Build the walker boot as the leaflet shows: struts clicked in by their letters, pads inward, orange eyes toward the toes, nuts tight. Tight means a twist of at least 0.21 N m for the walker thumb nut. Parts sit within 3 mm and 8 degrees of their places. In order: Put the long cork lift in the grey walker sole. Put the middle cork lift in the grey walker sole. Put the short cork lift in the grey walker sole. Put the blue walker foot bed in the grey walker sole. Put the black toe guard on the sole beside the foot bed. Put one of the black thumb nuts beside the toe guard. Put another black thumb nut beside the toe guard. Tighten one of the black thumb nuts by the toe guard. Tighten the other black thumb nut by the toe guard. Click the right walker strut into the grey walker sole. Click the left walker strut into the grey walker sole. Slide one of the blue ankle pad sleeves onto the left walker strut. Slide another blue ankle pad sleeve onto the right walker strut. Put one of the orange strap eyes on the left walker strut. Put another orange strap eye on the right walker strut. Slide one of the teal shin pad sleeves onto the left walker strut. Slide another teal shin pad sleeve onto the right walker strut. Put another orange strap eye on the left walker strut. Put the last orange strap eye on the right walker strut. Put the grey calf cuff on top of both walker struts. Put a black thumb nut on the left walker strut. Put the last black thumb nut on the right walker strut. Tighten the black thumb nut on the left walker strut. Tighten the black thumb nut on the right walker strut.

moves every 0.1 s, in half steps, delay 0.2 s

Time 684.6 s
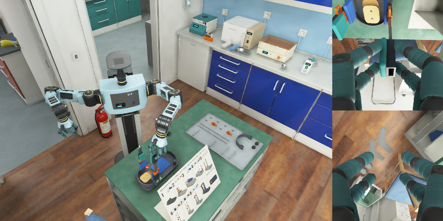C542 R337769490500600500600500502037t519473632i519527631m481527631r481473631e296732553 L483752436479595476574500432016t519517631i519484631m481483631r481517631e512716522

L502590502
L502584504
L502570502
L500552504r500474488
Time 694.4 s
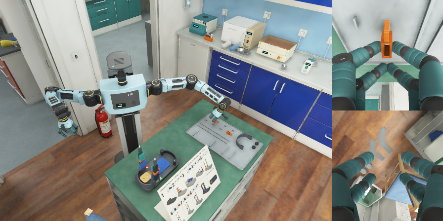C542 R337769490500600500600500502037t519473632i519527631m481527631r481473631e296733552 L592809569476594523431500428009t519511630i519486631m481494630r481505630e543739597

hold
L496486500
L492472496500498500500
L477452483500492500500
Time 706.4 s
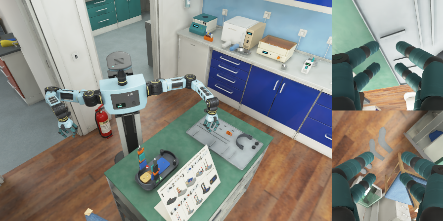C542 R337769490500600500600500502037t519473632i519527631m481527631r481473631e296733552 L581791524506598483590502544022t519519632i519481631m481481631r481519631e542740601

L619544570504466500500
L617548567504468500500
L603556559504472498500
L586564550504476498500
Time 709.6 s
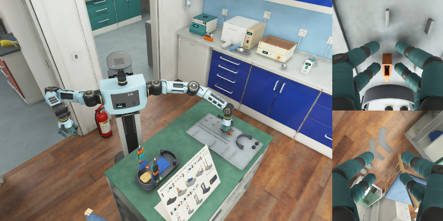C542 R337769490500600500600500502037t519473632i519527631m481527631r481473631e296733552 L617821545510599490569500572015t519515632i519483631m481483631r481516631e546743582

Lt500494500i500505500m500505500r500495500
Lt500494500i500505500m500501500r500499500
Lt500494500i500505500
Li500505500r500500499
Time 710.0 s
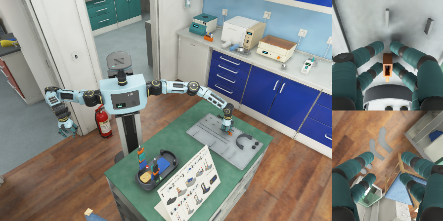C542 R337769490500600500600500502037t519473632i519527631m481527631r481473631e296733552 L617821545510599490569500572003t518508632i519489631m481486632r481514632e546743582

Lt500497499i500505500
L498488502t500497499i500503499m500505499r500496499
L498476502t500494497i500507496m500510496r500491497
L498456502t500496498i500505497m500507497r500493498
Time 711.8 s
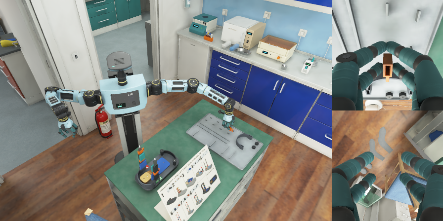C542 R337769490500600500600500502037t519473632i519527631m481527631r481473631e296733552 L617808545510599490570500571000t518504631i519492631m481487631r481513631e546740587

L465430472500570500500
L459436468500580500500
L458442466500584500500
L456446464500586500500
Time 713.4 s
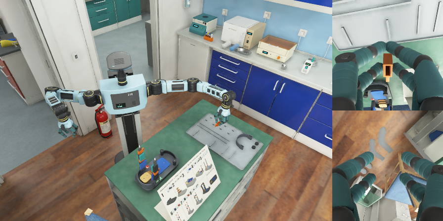C542 R337769490500600500600500502037t519473632i519527631m481527631r481473631e296733552 L592773523488599492554499416000t518504631i519491630m481487631r481513631e546735582

L456448464500588500500e496474460
L456448464500588500500
L456450464500586502500
L456450462500588502500
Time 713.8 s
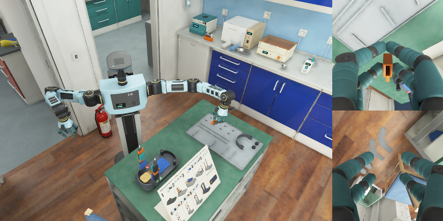C542 R337769490500600500600500502037t519473632i519527631m481527631r481473631e296732552 L585765516486599498508499400000t518504631i519491630m481487631r481513631e546731575

L456450462500588502500e488466455
L454450462500588500500e486454461
L454448464500586500500e482446465
L454448466500586500500e479444467
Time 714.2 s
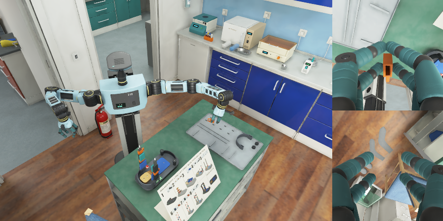C542 R337769490500600500600500502037t519473632i519527631m481527631r481473631e296733552 L578757510486599505459499409000t518504631i519491630m481487631r481513631e545727568

L456448466500588500500t500498499e478446465
L456448464500588500500e474448465
L456450464500588502500e472450465
L456450464500586502500e472456465
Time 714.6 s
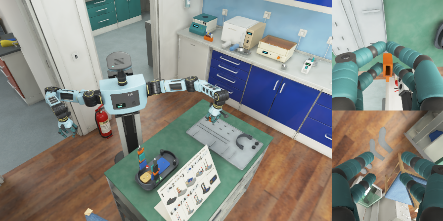C542 R337769490500600500600500502037t519473632i519527631m481527631r481473631e296733552 L571749504491599511420500440000t518504631i519491630m481487631r481513631e542718562

L456450466500586502500e470456467
L456450466500588500500e469460469
L456452466500588500500e469462471
L456462466500586500500
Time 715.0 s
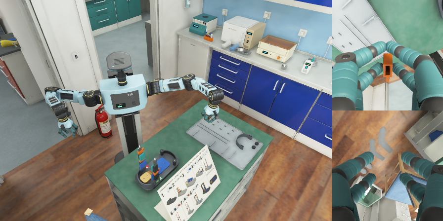C542 R337769490500600500600500502037t519473632i519527631m481527631r481473631e296733552 L564741498497599515401499485000t518504631i519491630m481487631r481513631e537711557

L458476466500582500500
L465496472500568500500
L477514483500546500500
L488520493500524502500
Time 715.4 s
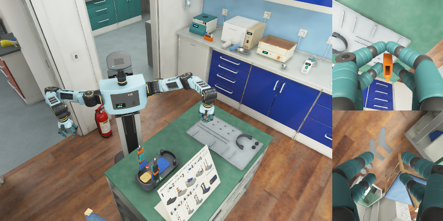C542 R337769490500600500600500502037t519473632i519527631m481527631r481473631e296733552 L557735491505599515407500537000t518504631i519491630m481487631r481513631e533705552

hold
hold
hold
hold
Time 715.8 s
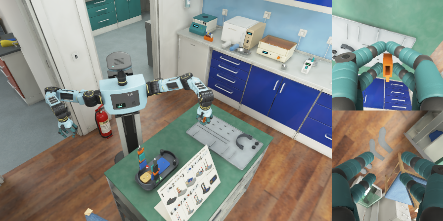C542 R337769490500600500600500502037t519473632i519527631m481527631r481473631e296733552 L555738490506599514412499547000t518504631i519491630m481487631r481513631e533706553

hold
L500500502
hold
L502502504
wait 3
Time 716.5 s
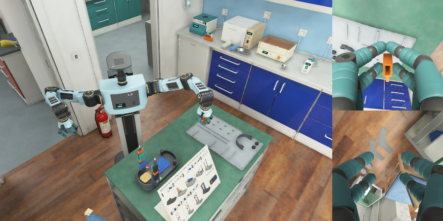C542 R337769490500600500600500502037t519473632i519527631m481527631r481473631e296733552 L555738490506599514412499547000t518504631i519491630m481487631r481513631e533707553

hold
B501498495
B504494482
B508487463
B511481447
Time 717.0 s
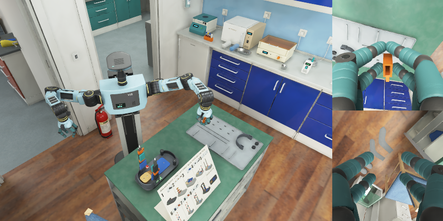C542 R336769491500600500600500501037t519473632i519527631m481527631r481473631e295733552 L555738489506599514412499547000t518504631i519491630m481487631r481513631e533707552

B512477438
B512477436
B511479443
B509484456
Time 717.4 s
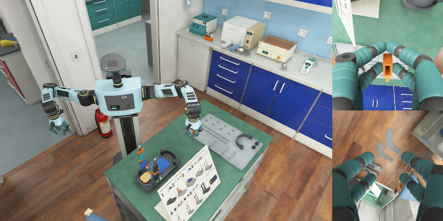C542 R314769498500600500599500484037t519473632i519527631m481527631r481473631e285733567 L529738458508599513422499562000t518504631i519491630m481487631r481513631e519707525

B505491476
hold
hold
hold
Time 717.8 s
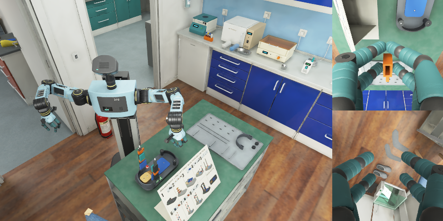C542 R304769504500600500597500476037t519473632i519527631m481527631r481473631e281733575 L514738446510599512427499568000t518504631i519491630m481487631r481513631e511707513

hold
Lt500499499
L496498500
hold
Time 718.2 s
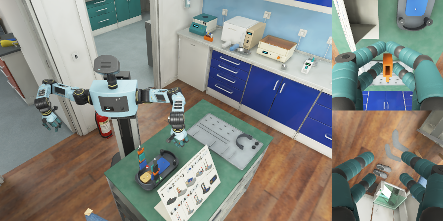C542 R305769504500600500597500476037t519473632i519527631m481527631r481473631e281733574 L516738447509599512427499568000t518504631i519491630m481487631r481513631e511707513

Lt500498499
hold
hold
hold
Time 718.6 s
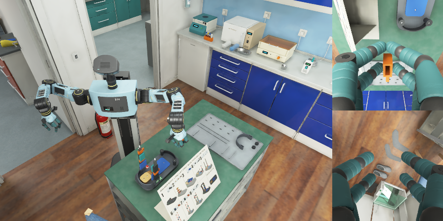C542 R305769504500600500597500476037t519473632i519527631m481527631r481473631e281733574 L516738446509599512427499568000t518505630i519491630m481487631r481513631e511707513

L498496502
L498486502
L492476498
L465470486
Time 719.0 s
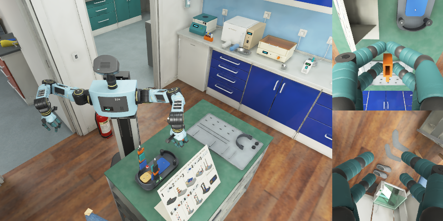C542 R305769504500600500597500476037t519473632i519527631m481527631r481473631e281733574 L515738446509599512427499568000t518505630i519491630m481487631r481513631e511707513

L433474469
L402490453
L383506443
L375520440i500504499
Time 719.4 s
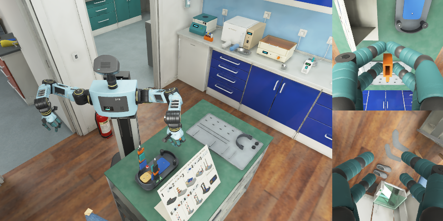C542 R305769504500600500597500476037t519473632i519527631m481527631r481473631e281733574 L510734443509599512427499568000t518505630i519491630m481487631r481513631e507705510

L375526440
L386538447
L402548453
L433552469
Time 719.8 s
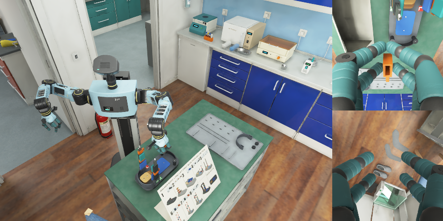C542 R305769504500600500597500476037t519473632i519527631m481527631r481473631e281733574 L487737432510599512427499568000t518505630i519492630m481487631r481513631e491705498

L465546484
L488530497
L500514502
hold
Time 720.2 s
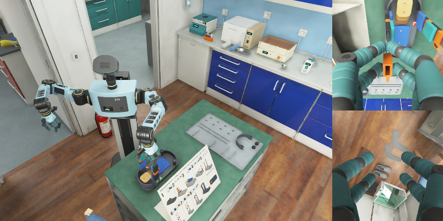C542 R304769504500600500597500476037t519473632i519527631m481527631r481473631e281733574 L478745427510599512427499568000t518505630i519492630m481487631r481513631e486708494

hold
hold
L502504504
L502506506i500503499
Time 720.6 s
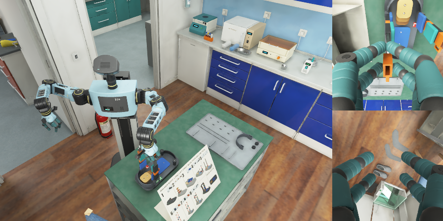C542 R305769504500600500597500476037t519473632i519527631m481527631r481473631e281733575 L478746427509599512427499568000t518505630i519492630m481487631r481513631e487709494

L502508506
L502508506
L502512506
L502516506
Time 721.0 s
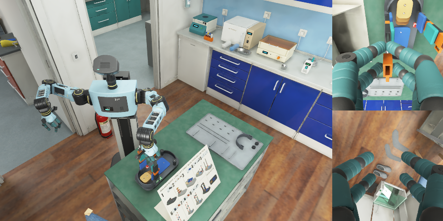C542 R305769504500600500597500476037t519473632i519527631m481527631r481473631e281733575 L478747428510599512427499568000t518505630i519491630m481487631r481513631e488709495

L502522504502500500500
L502526504
L502528502e502504500
L502528502
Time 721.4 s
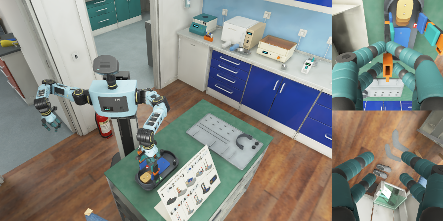C542 R305769504500600500597500476037t519473632i519527631m481527631r481473631e281733574 L478750428510599512427498568000t518505630i519491630m481487631r481513631e490710495

L502524502
L500520504
L502514504
hold
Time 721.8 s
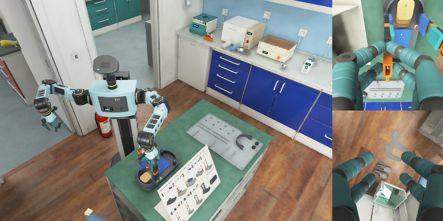C542 R305769504500600500597500476037t519473632i519527631m481527631r481473631e281733575 L478755428510599513427498568000t518505630i519491630m481487631r481513631e491711495

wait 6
L502498504
hold
hold
hold
L502512502
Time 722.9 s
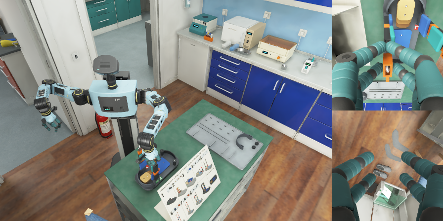C542 R305769504500600500597500476037t519473632i519527631m481527631r481473631e281733574 L478755428510599513427498568000t518505630i519491630m481487631r481513631e491711495

L502526502
L502544502
L502556502
L502554504
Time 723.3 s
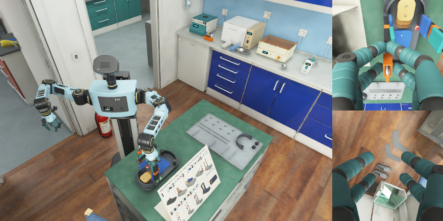C542 R305769504500600500597500476037t519473632i519527631m481527631r481473631e281733574 L478758428510599513427498568000t518505630i519491630m481487631r481513631e492711495

L502544504m500506498
L500526504t500503500i500499500m500503499r500497499
Lt500511500i500492500m500497499r500502499
Lt500516501i500488501m500493500r500506500
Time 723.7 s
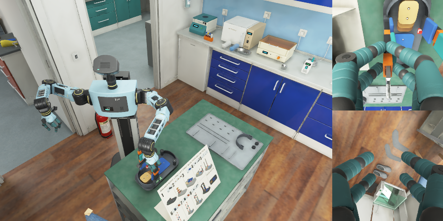C542 R305769504500600500597500476037t519473632i519527631m481527631r481473631e281733574 L478766428510599513427498568000t518505630i519491630m481487631r481513631e494714495

Lm500493500r500507500
hold
Li500497500r500503500
Lm500499500
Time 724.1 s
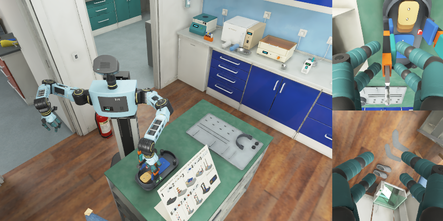C542 R305769504500600500597500476037t519473632i519527631m481527631r481473631e281733575 L478767428510599513427498568022t519520631i519481631m481481631r481519631e494715495

Lt500499500
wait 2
L502488502
L502476502
L502450502
L502428502
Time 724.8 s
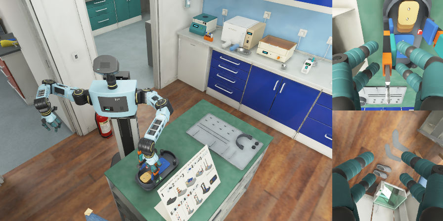C542 R305769504500600500597500476037t519473632i519527631m481527631r481473631e281733574 L478766428509599513427498568024t519520631i519480631m481480631r481520631e494714495

L502402502
L500388504
L500386504
L500396504
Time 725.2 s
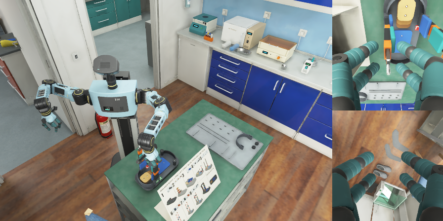C542 R305769504500600500597500476037t519473632i519527631m481527631r481473631e281733575 L478752428509599513427498568024t519520631i519480631m481480631r481520631e490710495

L500422504500500498500
L500446504
L502470502
hold
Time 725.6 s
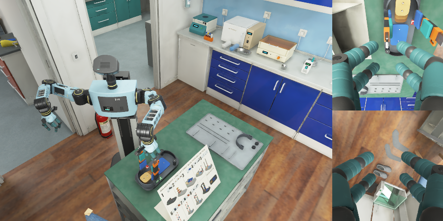C542 R305769504500600500597500476037t519473632i519527631m481527631r481473631e281733574 L478738428509599512427498568024t519520631i519480631m481480631r481520631e483706494

hold
L502500504
hold
hold
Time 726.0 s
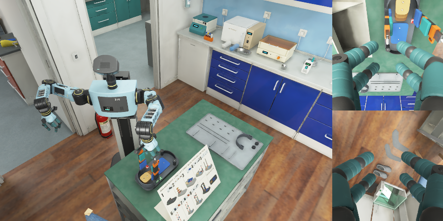C542 R305769504500600500597500476037t519473632i519527631m481527631r481473631e281733574 L478736428510599513427499568024t519520631i519480631m481480631r481520631e481706493

hold
B499500500
B496502498
B492504496
B487506494
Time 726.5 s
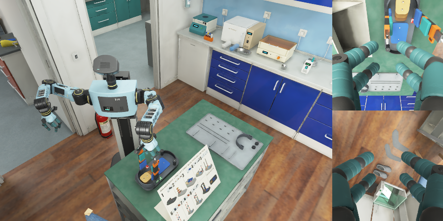C542 R305769504500600500597500476037t519473632i519527631m481527631r481473631e281733575 L478736428510599513427499568024t519520631i519480631m481480631r481520631e481706494

B483508492
B478510490
B474512487
B470514485
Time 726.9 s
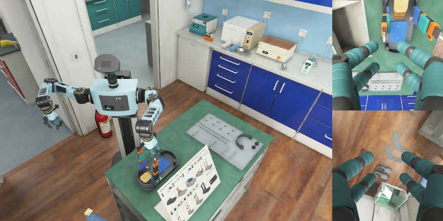C542 R306769510500600500597500474037t519473632i519527631m481527631r481473631e283733582 L478736431510599513428499569024t519520631i519480631m481480631r481520631e482706497

B467516483
B462517482
B458519480
B455521478
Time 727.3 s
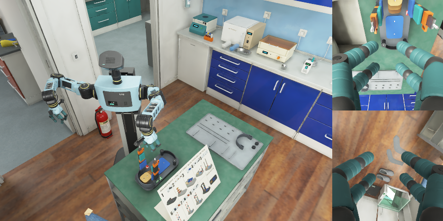C542 R309769528500600500595500470037t519473632i519527631m481527631r481473631e292733604 L478736442511599512431499573024t519520631i519480631m481480631r481520631e485706509

B452523477
B448525475
B445527473
B442528472
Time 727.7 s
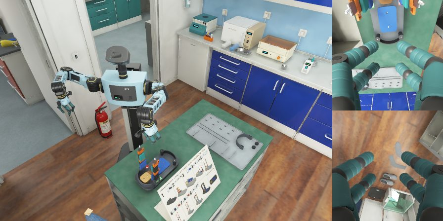C542 R316769553500600500593500464037t519473632i519527631m481527631r481473631e303733630 L478736457512599511436499577024t519520631i519480631m481480631r481520631e491706523

B440529471
B437530470
B435531468
B433532468
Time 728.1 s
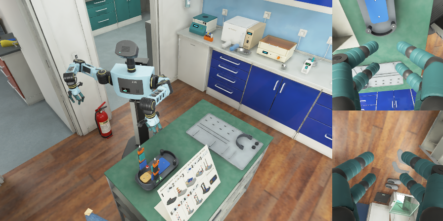C542 R325769580500600500590500457037t519473632i519527631m481527631r481473631e316733654 L480736472512599511441499581024t519520631i519480631m481480631r481520631e496706536

B432533467
B431534466
B430535465
B429535465
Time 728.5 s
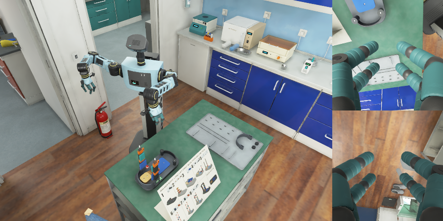C542 R339769615500600500586500449037t519473632i519527631m481527631r481473631e337733689 L484736493513599509449499586024t519520631i519480631m481480631r481520631e506706555

B428535465
B427535465
B427535465
B428535465
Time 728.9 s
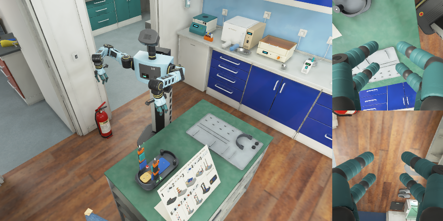C542 R361769654500600500580500440037t519473632i519527631m481527631r481473631e371733733 L492736517514599508459499591024t519520631i519480631m481480631r481520631e521706578

B429535465
B429535465
B430534466
B432533467
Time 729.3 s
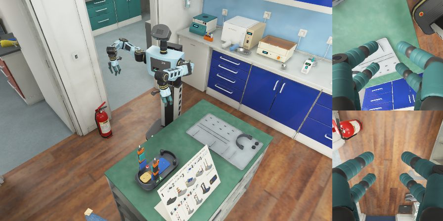C542 R381769684500600500574500433037t519473632i519527631m481527631r481473631e394733757 L499736536515599506467499594024t519520631i519480631m481480631r481520631e532706592

B434532468
B435532468
B437531469
B440529471
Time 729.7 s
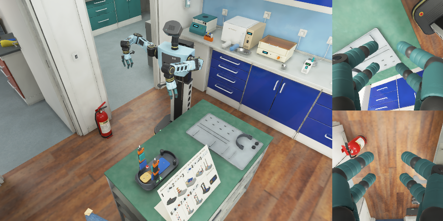C542 R406769713500600500568500426037t519473632i519527631m481527631r481473631e425733785 L510736555515599505476499597024t519520631i519480631m481480631r481520631e548706607

B442527472
B445526473
B448525475
B451523477
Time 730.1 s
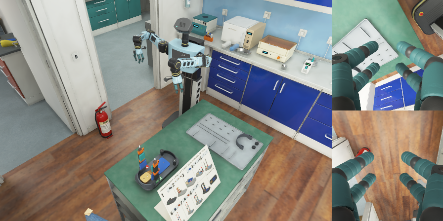C542 R431769737500600500561500421037t519473632i519527631m481527631r481473631e455733807 L520736570516599504485499599024t519520631i519480631m481480631r481520631e562706620

B454521478
B458520479
B462518481
B466516484
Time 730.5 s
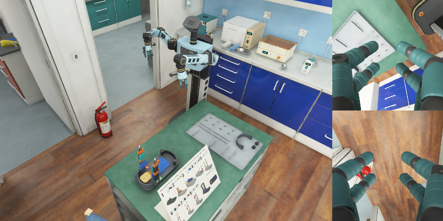C542 R454769757500600500555500417037t519473632i519527631m481527631r481473631e487733827 L531736584516599502492499600024t519520631i519480631m481480631r481520631e578706631

B470514486
B474512488
B478510489
B483508491
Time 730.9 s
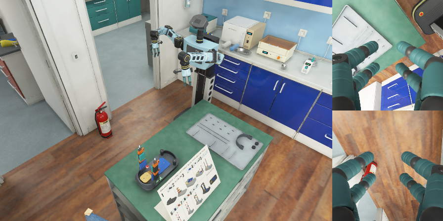C542 R467769767500600500552500414037t519473632i519527631m481527631r481473631e500733834 L537736591516599502496499600024t519520631i519480631m481480631r481520631e584706635

B487506494
B492504496
B496502498
B499507494
